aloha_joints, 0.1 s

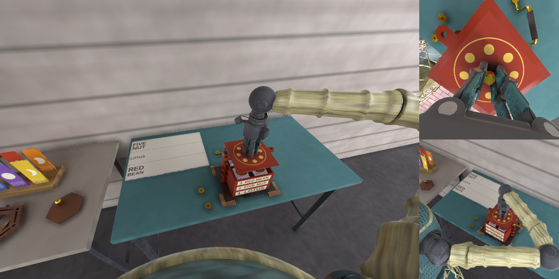R joints 116 63 69 128 100 84 -150, 573 -267 217, 0 0 -100, 53 -85 0, 18. Torso joints 618. Base. Head -10 41. Camera 134 -16 694, 74 -13 -66, -17 -98 0
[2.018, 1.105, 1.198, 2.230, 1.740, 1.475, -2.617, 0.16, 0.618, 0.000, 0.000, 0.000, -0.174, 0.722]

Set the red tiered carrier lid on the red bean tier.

[2.016, 1.105, 1.194, 2.231, 1.735, 1.472, -2.615, 0.00, 0.618, 0.000, 0.000, 0.000, -0.171, 0.722]
